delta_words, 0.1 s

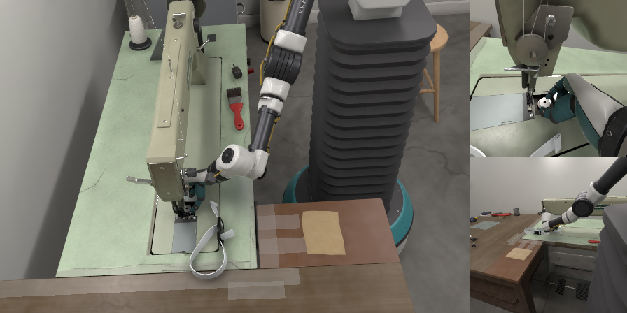R -209 1075 862, -29 91 -31, -86 -11 49, 11, tips 17 28 125, 15 63 126, 7 44 68, -10 42 61, -21 40 55. Camera 1081, -5 71 70, 100 7 0

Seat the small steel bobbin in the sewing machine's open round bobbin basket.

R down 1 tipaway 0 open 2t500498500i500502500m500500499r500500499l500500499
